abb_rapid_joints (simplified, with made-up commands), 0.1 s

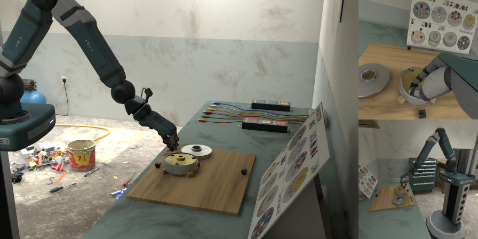R joints 3 26 123 -12 41, 608 5 906, 23 38 -90, 83 -56 -2, 2, tips 15 34 125, 16 58 126, 7 44 65. Torso joints 601. Base. Camera 773 -1189 1382, -11 95 -31, 99 12 0
MoveAbsJ [3.0,26.2,122.6,-11.9,40.6], v10, fine, tool0;
g_MoveTo 1.6;
Set_thumb [15.0,34.3,124.9];
Set_index [15.7,57.9,126.0];
Set_middle [6.5,43.9,64.6];
Set_torso [601.1];
Set_base [0.0,0.0,0.0];

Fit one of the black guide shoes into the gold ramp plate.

MoveAbsJ [3.1,26.4,122.9,-12.6,40.9], v30, fine, tool0;
g_MoveTo 0.0;
Set_thumb [15.6,42.6,122.3];
Set_index [16.9,50.1,123.1];
Set_middle [6.4,43.8,64.4];
